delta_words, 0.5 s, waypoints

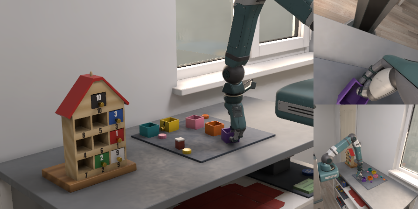R 261 595 1766, -12 80 59, 16 60 -78, 8, tips 15 35 125, 21 58 126, 4 59 125. Base. Camera 638, -1 26 97, 100 3 0

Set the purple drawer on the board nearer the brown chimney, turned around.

R up 1 tipaway 0 close 8t500507499i500493499m500497500 B500500500
